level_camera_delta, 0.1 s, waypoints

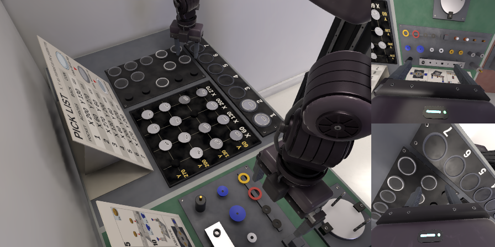R -8 683 879, 0 100 0, 96 0 -29, 60. L 161 505 211, 0 100 0, 47 0 -88, 110. Base. Camera 742, -2 79 62, 100 2 0

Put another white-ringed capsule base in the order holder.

R493502507501502500500 L500500499 B501501500
